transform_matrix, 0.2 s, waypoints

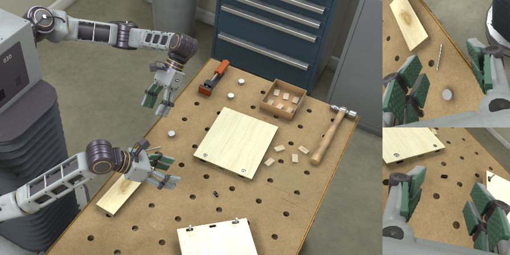R 752 -7 147, 63 57 -53, 70 -71 6, 65. L 560 226 122, -7 -67 -74, -92 33 -22, 65. Camera 1207 -827 1373, -29 61 -74, 88 48 5
right matrix: 0.343 0.697 0.630 0.752 0.403 -0.715 0.571 -0.007 0.849 0.058 -0.526 0.147; gripper: 0.065
left matrix: -0.389 -0.919 -0.068 0.560 -0.663 0.331 -0.671 0.226 0.639 -0.216 -0.738 0.122; gripper: 0.065

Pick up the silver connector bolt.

right matrix: 0.373 0.692 0.618 0.790 0.408 -0.720 0.561 0.024 0.834 0.043 -0.551 0.131
left matrix: -0.463 -0.873 -0.155 0.569 -0.674 0.460 -0.578 0.202 0.575 -0.163 -0.801 0.111
